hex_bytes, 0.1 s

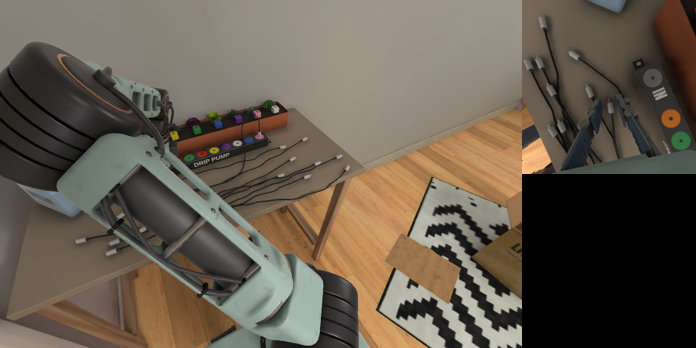R -301 533 464, -20 98 -5, -30 -1 95, 32. Base. Camera 1348, 0 71 70, 100 0 0

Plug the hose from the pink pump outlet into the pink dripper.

7EC8027E480D8CF804C52800800800
